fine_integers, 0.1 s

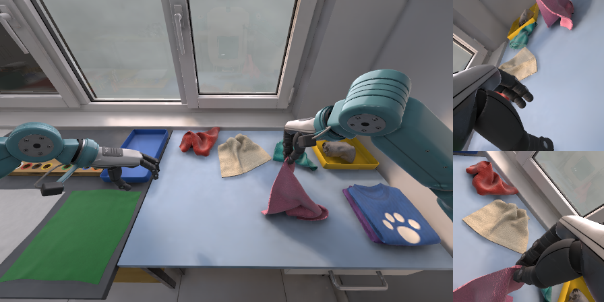R 524 -165 915, -2 0 -100, 98 22 -2, 0, tips 15 37 126, 20 51 126, 5 51 126. L 503 244 838, 5 -7 -100, -50 86 -8, 60, tips 15 -9 124, 21 -84 125, 4 -84 125. Base. Head 0 43. Camera 217 0 1220, 73 0 -68, 0 -100 0
52355,-16514,91461,-19553,-24325,181,0,1520,3744,12562,2033,5065,12571,471,5051,12612,50344,24445,83799,-8108,30010,-1222,6001,1536,-907,12409,2108,-8404,12548,423,-8411,12513,0,0,0,13,7488

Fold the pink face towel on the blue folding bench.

53022,-14668,94367,-19286,-25337,-1178,0,1638,5622,11893,1961,3897,12104,453,4395,12225,50337,24444,83817,-8107,30007,-1225,5996,1542,-904,12410,2104,-8422,12548,427,-8425,12514,-19,6,1,7,7489
